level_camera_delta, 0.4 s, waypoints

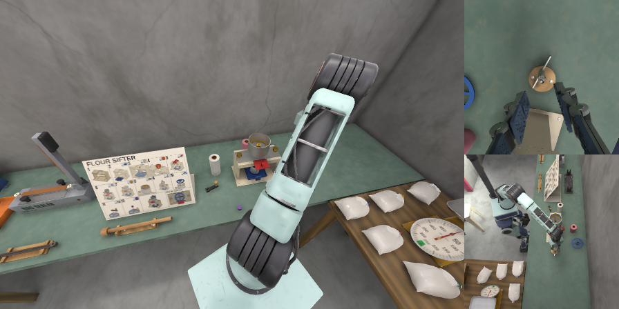R 345 563 599, 0 100 0, 64 0 -77, 39. Base. Camera 727, 0 73 69, 100 0 0

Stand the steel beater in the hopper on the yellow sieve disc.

R505569503500498500500
